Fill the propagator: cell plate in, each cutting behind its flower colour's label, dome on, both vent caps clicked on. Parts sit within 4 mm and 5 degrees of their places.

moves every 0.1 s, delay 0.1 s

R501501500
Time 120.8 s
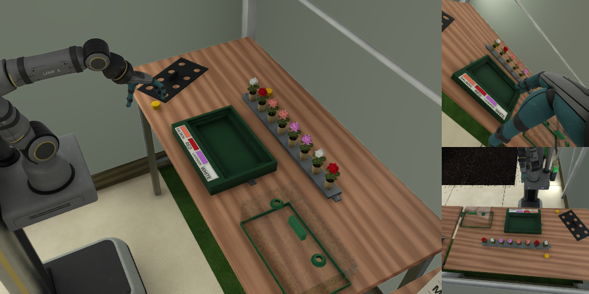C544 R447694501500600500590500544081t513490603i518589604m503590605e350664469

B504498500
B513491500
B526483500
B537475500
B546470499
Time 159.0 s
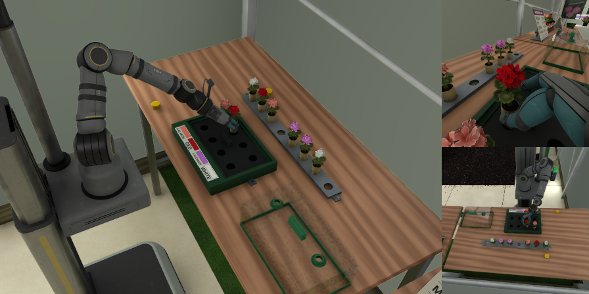C544 R513757543554576536556500417021t513520604i518554605m503553605e407682531

R501518498
R501519499
R501517499
R501512499
hold
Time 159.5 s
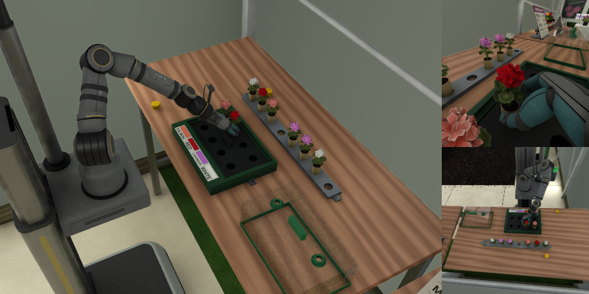C544 R513763543554576536556500417021t513520604i518554605m503553605e408686535

hold
hold
R500500499t499503500m500498500
Rt500501500i500499500m500499500
Rt500499500i500501500m500501500
R501500499t500499500i500502500m500502500
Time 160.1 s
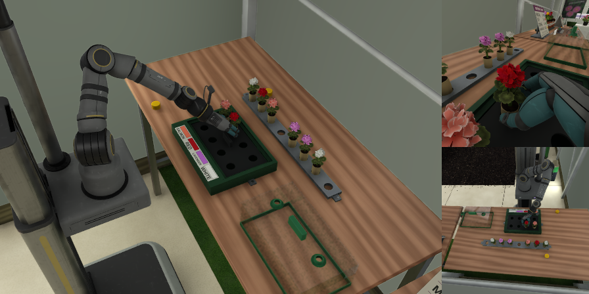C544 R513763543554576536556500417022t513519605i518554605m503553606e407686535

R500499499t500498500i500503500m500502500
R498497498t500497500i500503500m500503500
R494493495t500494500i500506501m500507500
R490487492t500490500i500512501m500514500
R486474489500501499500t500490500i500513500m500514500
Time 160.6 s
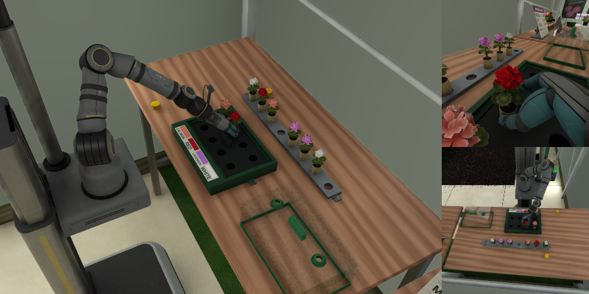C544 R512761542554576536556500417033t513514605i518560605m503560606e406684533

R485460488500502499500t500494500
R492449489501504499500
R504445489501505499500
R521453487501507499500
R536467483501508498500
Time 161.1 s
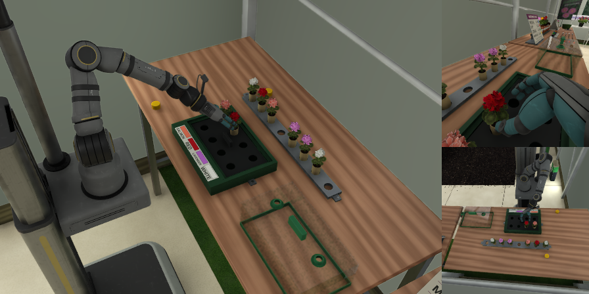C544 R509744538556575535553500415052t513507605i518571605m503572606e402674522

R548488479501509498500
R556506477501508498500
R560519475501508498500
R561527474501507498500
R561531473501506498500
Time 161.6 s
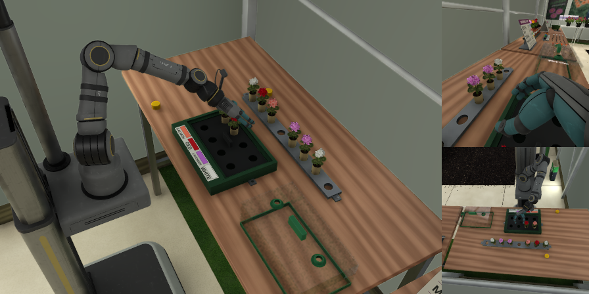C544 R528741530561573529543500410052t513506605i518571605m503572606e418678527

R561533474501506498500
R560534474502506498500
R560533474502506498500
R557532475502505498500
R552529477501505499500
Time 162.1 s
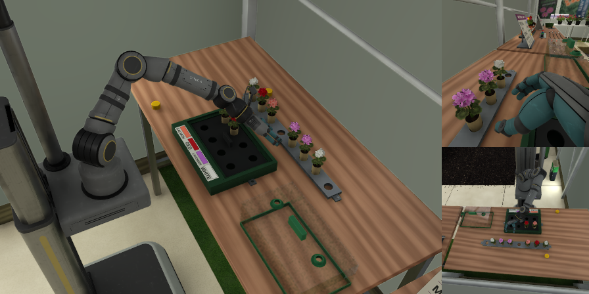C544 R549752521565572525536500407052t513506605i518571605m503572606e435689529

R542525481501504499500
R532519486
R519512491
R510507495
hold
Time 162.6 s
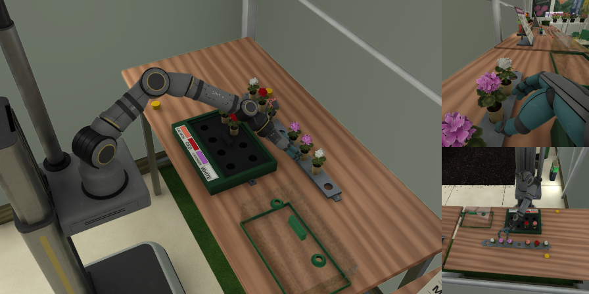C544 R565760514567571523531500405052t513506605i518571605m503572606e451700525

hold
hold
hold
R506506501t500505500i500495500m500495500
R512510503
R517514505i500495501m500495500
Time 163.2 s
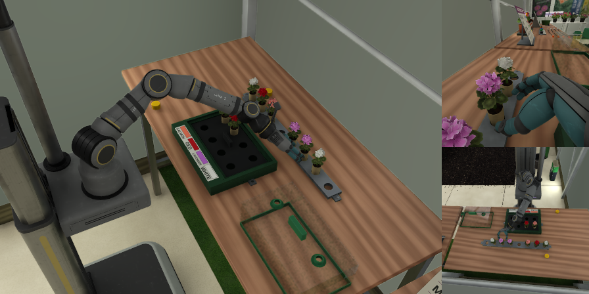C544 R566761514567570523532500405050t513507605i518570605m503571606e452701525

R518514506t500504500i500495501m500494500
R515512505t500504500i500495500m500494500
R511509503t500504500i500493500m500494500
R507506502t500504500i500493500m500494500
Rt500505500i500494500m500494500
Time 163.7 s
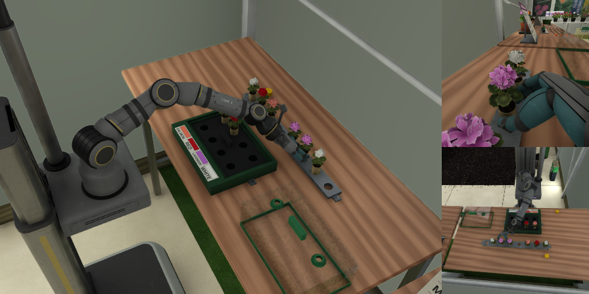C544 R572766516567571523531500405033t513514605i518560606m503561606e457709522

Rt500505500i500493500m500494500
Rt500505500i500493500m500494500
Rt500502499i500497499m500499499
Rt500506499i500497499m500499499
hold
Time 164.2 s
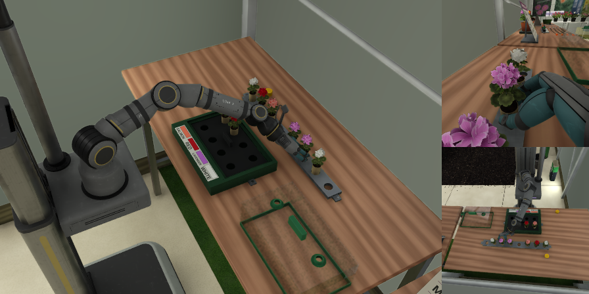C544 R573766516567571523531500405025t513517605i518554606m503555606e458709522

Rt500507499i500496499m500498499
R500500500t500506499m500497499
R500491500
R499482500
R492476501
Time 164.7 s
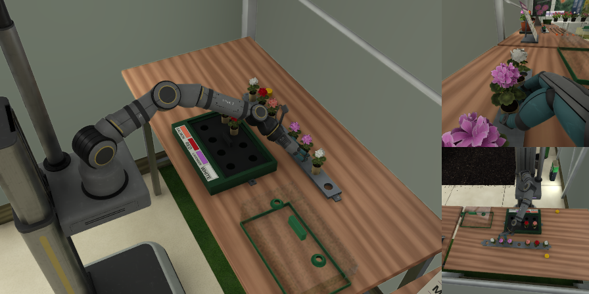C544 R573765516567571523532500405023t513519605i518554606m503555605e457708521

R483476503
R468479506500501500500e471467513
R455483509e461464518
R444486511e451464520
R437489512e445467520
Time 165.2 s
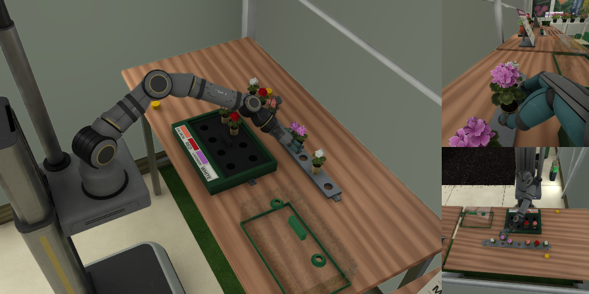C544 R563756518568570522531500405022t513519605i518553606m503554605e446697527

R434492513e441471518
R432494513e439475515
R432497513e439479512
R433499513e440482508
R439501511e446486504
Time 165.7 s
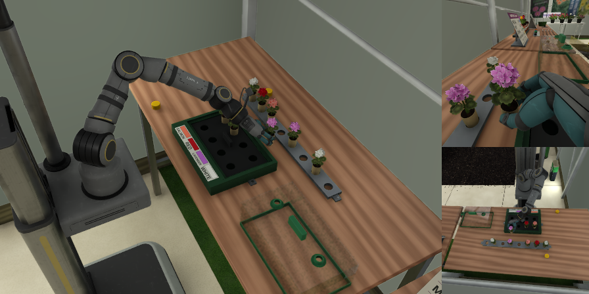C544 R540753523568570522531500405022t513519604i518553606m503554605e428689532

R449504509
R464510506500501500500
R479515504e480508508
R490513502e489509507
hold
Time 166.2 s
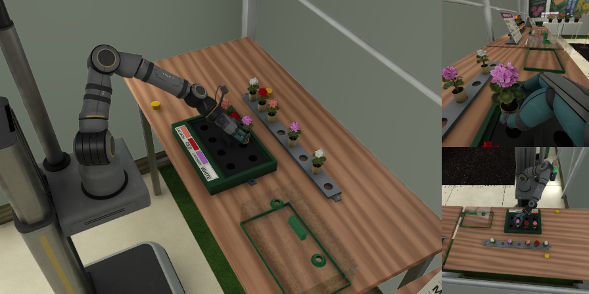C544 R521755527568570522530501405021t513519604i518553606m503554605e411688536

R499504500
hold
hold
hold
R501504498
R502508498t502504499m500499500
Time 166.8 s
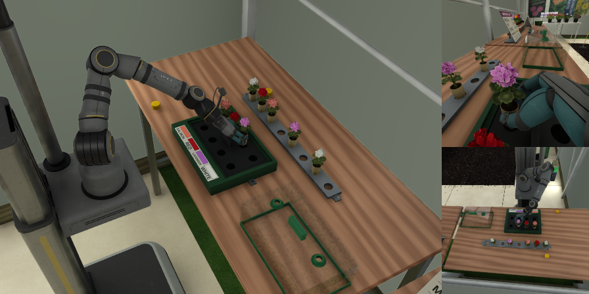C544 R520756527568570522530500405021t513520604i518553606m503554605e411689536

R502513498
R501518499
R500519499e500513508
R500517499e499513508
R501512499
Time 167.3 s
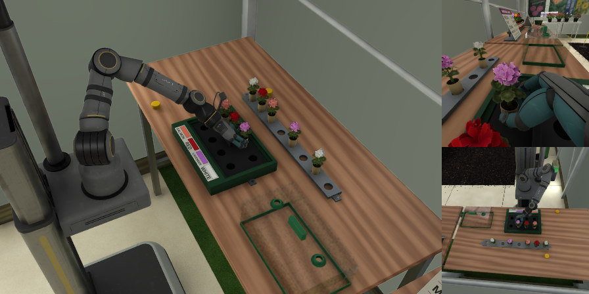C544 R521761527568570522530500405021t514520604i518553606m503554605e411692538

Rt499504500
hold
hold
hold
R500501499t500503499
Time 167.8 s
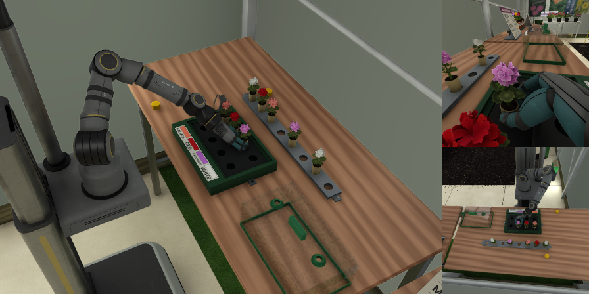C544 R521763527568570522530501405021t514520605i518553605m503554605e411694540

R500500499t500501500i500499500
Rt500499500i500501500m500501500
R501500500t500499500i500502500m500502500
Rt500498500i500502500m500503500
R501500500t500497500i500503500m500503500
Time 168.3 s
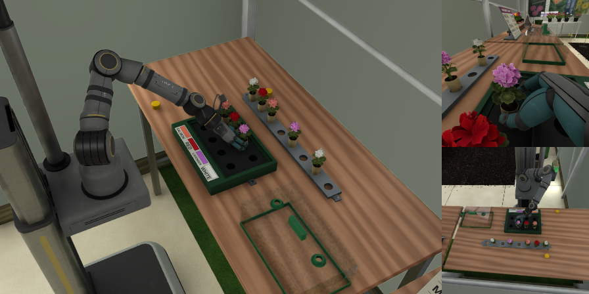C544 R521763527568570522530500405024t513518605i518555606m503556605e411694540

R499499499t500495500i500507500m500507500
R497498498t500491500i500513500m500511500
R492493496t500489500i500514500m500513500
R488487495t500493500
R484472494500499500500
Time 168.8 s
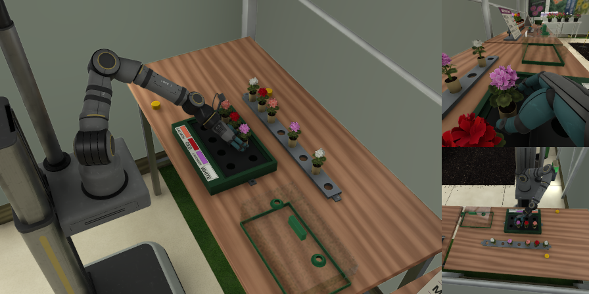C544 R519761526568570522530500405050t513507605i518570606m503570605e409692539

R484458493
R492446492500498501500
R505443490500498502500t500501500
R523453485499497503500
R539468480499496503500
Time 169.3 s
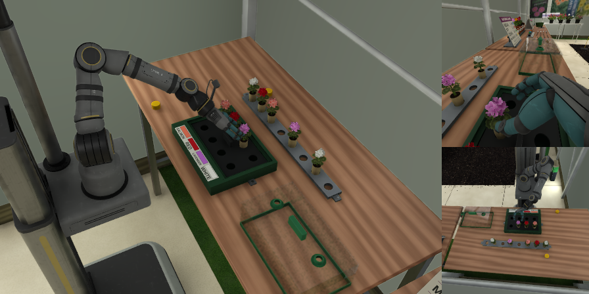C544 R517742524566571524533501406052t513507605i518571606m503571605e404679529

R552488475499496502500
R559505472499496502500
R562519471499496501500
R563526470499496501500
R563531470499496501500
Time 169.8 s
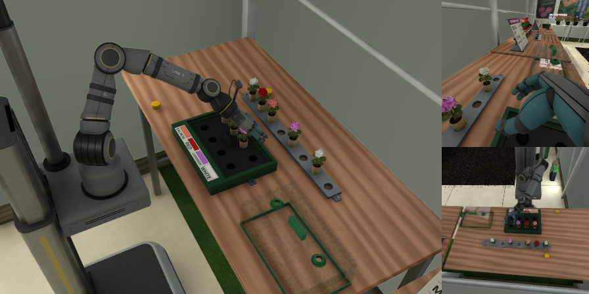C544 R538742514563574526538500407051t513507605i518571606m503571605e425679526

R563532471500497502500
R562533471500497502500
R562533471500497502500
R559532472500497501500
R554530474500497501500
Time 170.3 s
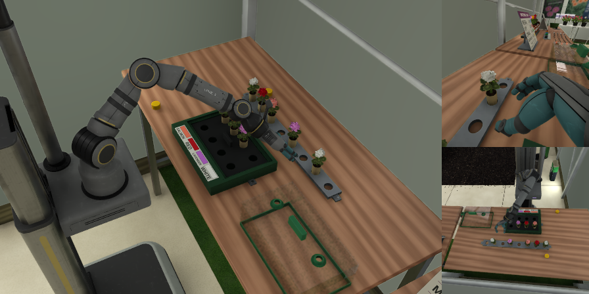C544 R562753503560576527542500409051t513507605i518571606m503571605e449689518

R544525478500497501500
R533520483
R520513490
hold
R504504498
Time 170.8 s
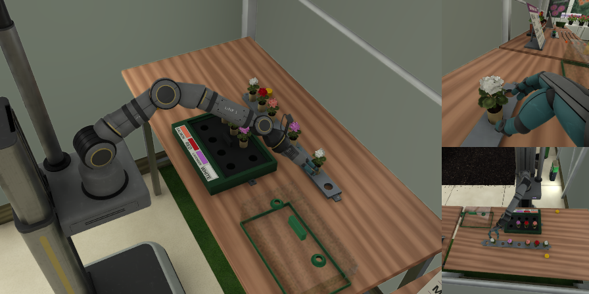C544 R574760497558576528544500410051t513507605i518571606m503571605e460698510

hold
hold
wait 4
R499501500
hold
hold
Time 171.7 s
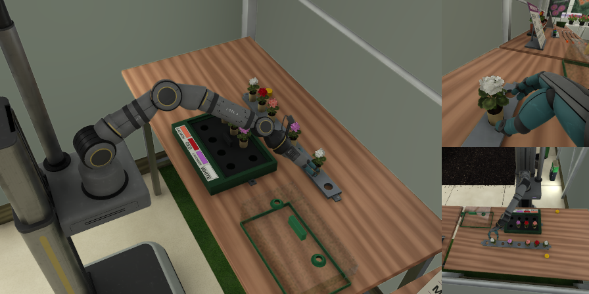C544 R574760496558576529544500410051t513507605i518571606m503571605e461699510

R500501500
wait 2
R506507502t500504500i500496500m500495500
R511511505
R515515507t499504500i500496500m500495500
R516516508t499504500i500495500m500495500
R513514506t500504500i500495500m500495500
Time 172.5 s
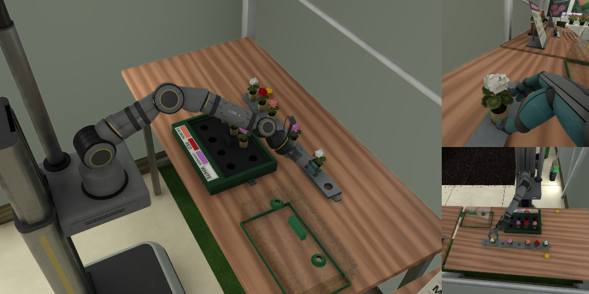C544 R578763498558576529544500410043t513511605i518567606m503566605e464704509

R510511504t500504500i500494500m500495500
R506507503t500504500i500494500m500495500
Rt500505500i500493500m500495500
Rt500505500i500493500m500495500
Rt500505500i500493500m500495500
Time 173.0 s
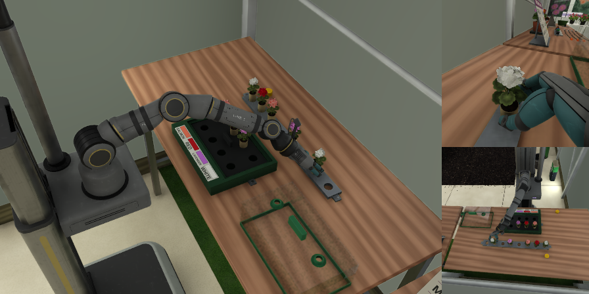C544 R581766499558576529544500410029t513517605i518559606m503559605e466708508

Rt500501500i500498500m500495500
Rt500504499i500497499m500499499
R500501500t500507498i500496498
hold
R500499500t500505499m500499500
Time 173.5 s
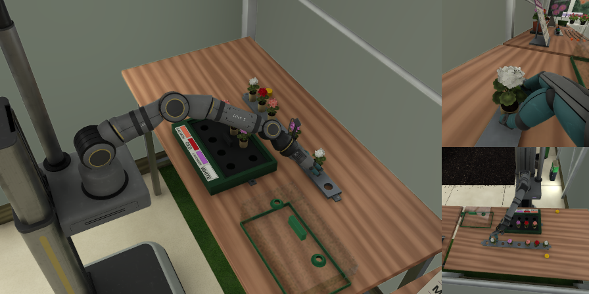C544 R581766500558576529544500410024t513518605i518555606m503556605e466708508

R500491500
R499481500
R492476501
R482476503500501500500e484469508
R468479507500502500500e474462517
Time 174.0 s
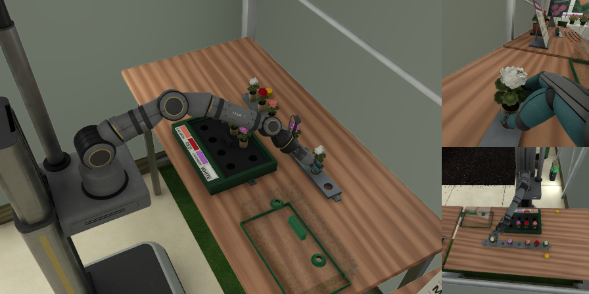C544 R580761500558576529544500410023t512519604i518555605m503556605e464703508

R455482510500503500500e464459524
R443486512500504500500
R436489513500505500500
R432492513500506500500t502504500i499497500
R431494513500507500500
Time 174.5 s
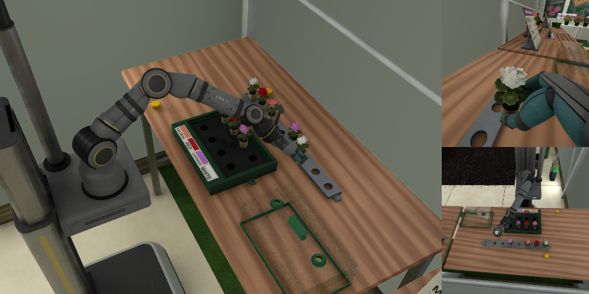C544 R564755504560576526541500409023t512520604i518554605m503556605e451691517

R431497514500507501500
R433499513500506501500
R439501512500505500500
R448504510500504500500
R464509507
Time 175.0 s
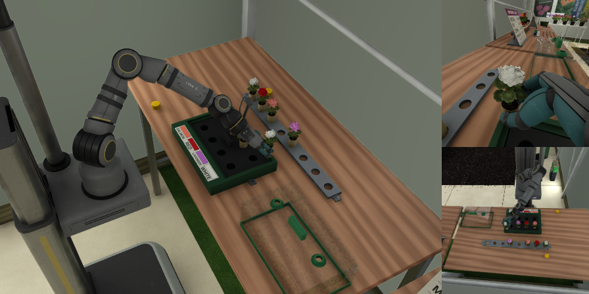C544 R536753509562576522533500406022t513520605i517555606m503555605e426684529

R478514504500502500500
R490513502
Rt499503499i500496499
Rt499505499i500495499m500498500
hold
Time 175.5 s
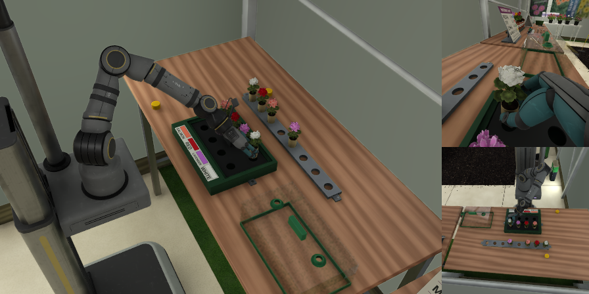C544 R528756511562576520531500405022t513520605i517554606m503555605e421685532

hold
hold
R501504499
R500507498
R500513498
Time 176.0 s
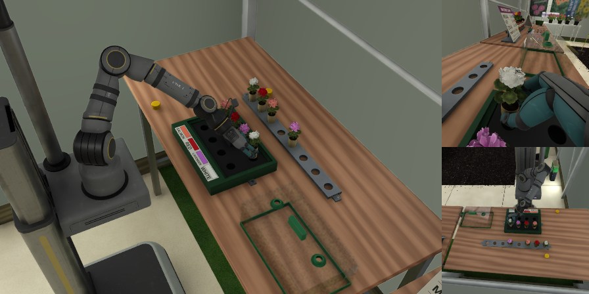C544 R528757511562576520531500405021t512520604i518553606m503554606e421686532

R500518498
R501519499
R501517499
R501512499t502505499m500499499
hold
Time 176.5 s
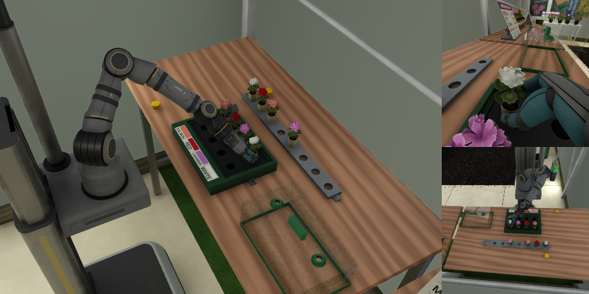C544 R528763511562576520531500405020t512521604i518553606m503554606e423689535

hold
hold
R500501500t500503500i500497500
R500500500t500501500i500499500
Rt500499500i500501500m500501500
R501500499t500499500m500502500
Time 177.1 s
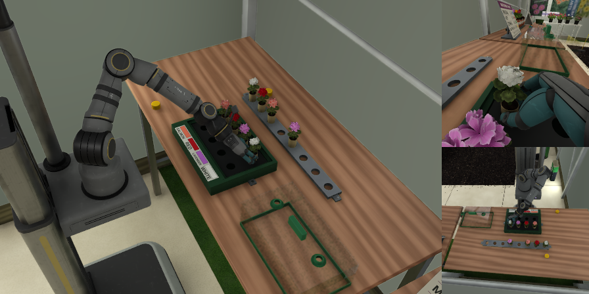C544 R528763511562576520531500405021t513520605i518554606m503554605e423690535

Rt500498500i500502500m500503500
Rt500498500i500503500m500503500
R499500499t500495499i500507499m500506500
R496498498t500490500i500513499m500511500
R492493497t500488500i500514499m500513500
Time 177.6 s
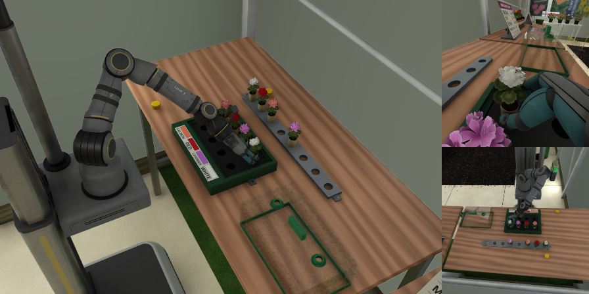C544 R528763511562576520531500405031t513516604i518559605m503560605e422689535

R487486495t500493500i500510500
R484472494
R483459495500499500500e475465475
R489447501500498500500e476460468
R498443511500497501500e483463466
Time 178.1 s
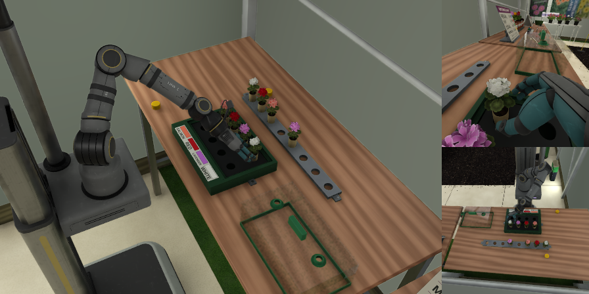C544 R523755509562576520531500405051t513508604i518572605m503571605e417683532

R509451527500497501500e493476475
R518464544500496501500
R523483557500496500500
R526500564500496500500
R526517565500496500500
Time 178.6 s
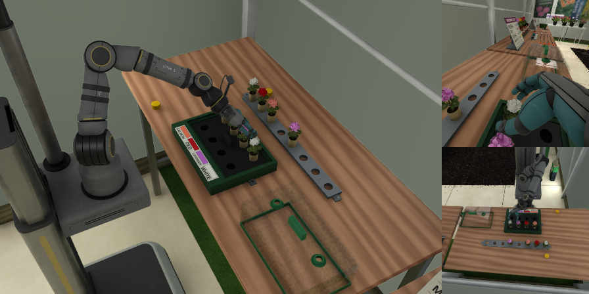C544 R527737523560576523536500407051t513508604i518572605m503571605e416677526

R525529564500496500500
R524538562500496500500
R523543559501496500500
R522544555501496500500
R520543550501496500500
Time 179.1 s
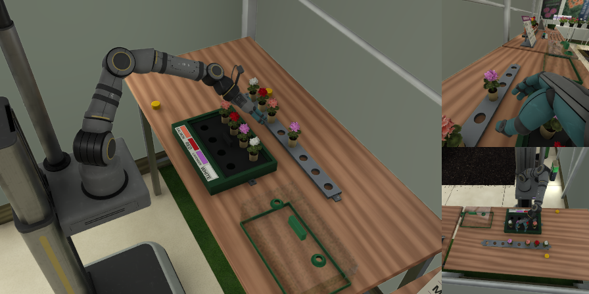C544 R536747545560576525540499408051t513508604i518572605m503571605e425689534

R516536541
R512528531501497500500
R507518518
hold
hold
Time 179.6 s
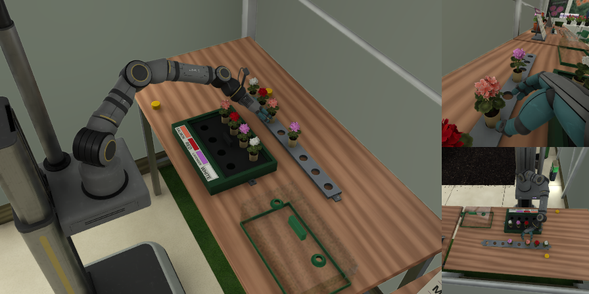C544 R542760561558576528544500410051t513508604i518572605m503571605e434704538

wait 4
R501500499
R501500498
hold
hold
hold
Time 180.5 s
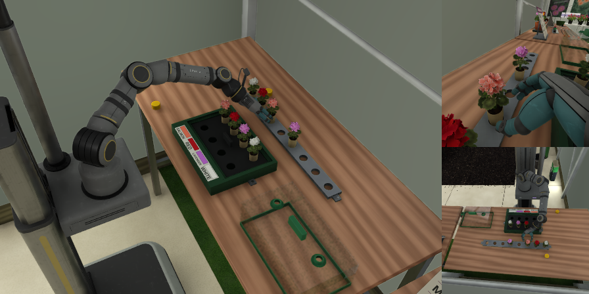C544 R542760562558576529544500410051t513508604i518572605m503571605e434704538

hold
R506506502t500506500i500495500m500495500
R511511505
R516515507t500506500i500495500m500495500
R516516507t500505500i500495500m500495500
R514513506i500495500m500495500
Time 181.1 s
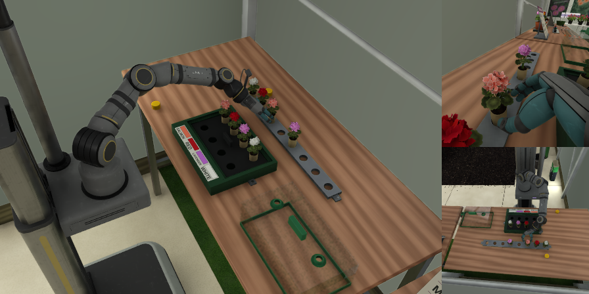C544 R545762563558576529544500410041t513513604i518567605m503567605e437707538

R511510504t500504500i500495500m500495500
R507507503t500504500i500495500m500495500
Rt500504500i500495500m500495500
Rt500504500i500495500m500496500
Rt500504500i500495500m500496500
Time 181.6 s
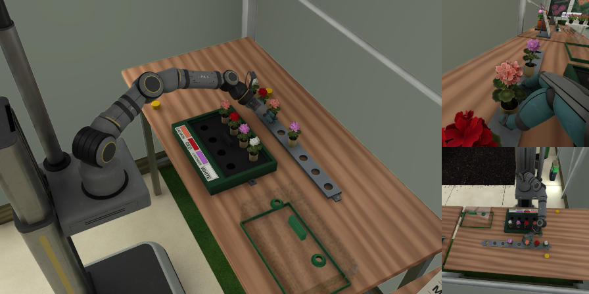C544 R549766565558576529544500410027t513519604i518559605m503558605e442713536

R500501499t500499500i500499500m500495500
Rt500501500i500498500m501500500
Rt500505499i500497499
Rt500506499m500501500
R500499499t500506499i500497499m500499499
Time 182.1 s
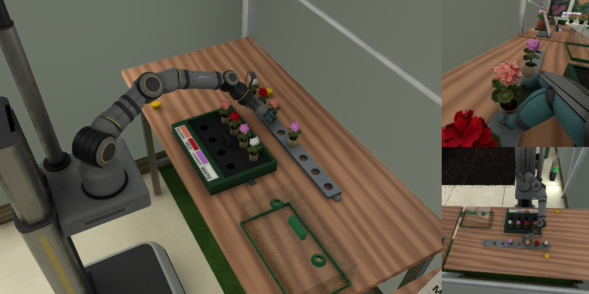C544 R549766565558576529544500410025t513519605i518556605m504557605e442713537

R500490499
R498479499
R488468496500501500500
R476461494
R462456491500502500500
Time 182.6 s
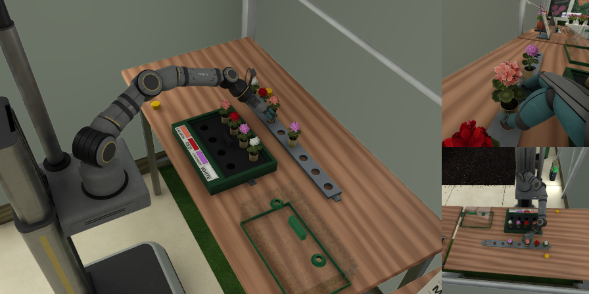C544 R547760564558576529544500410024t512520604i518556605m504556605e439706537

R453454488500503500500
R448454486
R446454485500504501500
R445454485500504501500
R443456485500504501500
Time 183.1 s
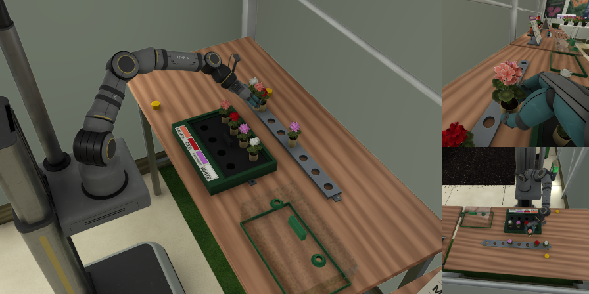C544 R529741560559576527541500409023t512521604i518556605m504556605e419688535

R440464484500504500500
R437475483500505500500
R436496483500505500500e455476473
R438516484499505500500
R445536486499505500500
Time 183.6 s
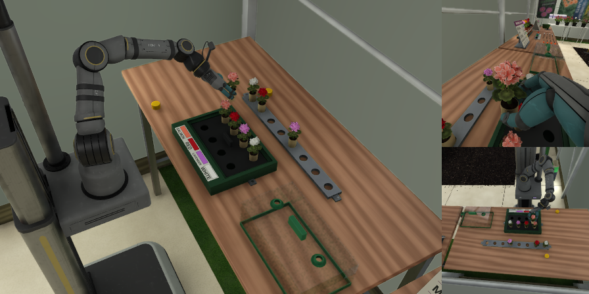C544 R508730555561576525537501407023t513521604i518556605m504556605e404677527

R453549487
R461555489500504500500
R467555491e474520512
R477548493e479522514
R486538496e484522514
